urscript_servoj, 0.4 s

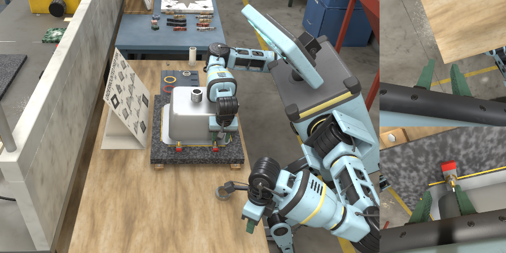R joints 128 9 -96 107 -86 96 7, 408 -13 80, 2 -21 -98, 100 -1 2, 44. L joints 148 92 -95 116 99 -108 -6, 372 486 190, 0 0 -100, -53 -85 0, 31. Torso joints 318. Base. Camera 608 1119 1076, -5 -77 -63, -100 4 3
servoj([2.2338, 0.1608, -1.6801, 1.8613, -1.5041, 1.6669, 0.1285]) # right
rq_move(153) # right
servoj([2.5860, 1.6055, -1.6576, 2.0306, 1.7198, -1.8894, -0.1051]) # left
rq_move(183) # left
set_torso([0.318])
set_base([0.000, 0.000, 0.0000])

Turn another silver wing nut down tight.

servoj([2.2319, 0.1259, -1.6725, 1.8952, -1.4859, 1.6703, 0.1932]) # right
rq_move(159) # right
servoj([2.5886, 1.6146, -1.6548, 2.0360, 1.7200, -1.8922, -0.1086]) # left
set_base([0.000, 0.000, -0.0007])
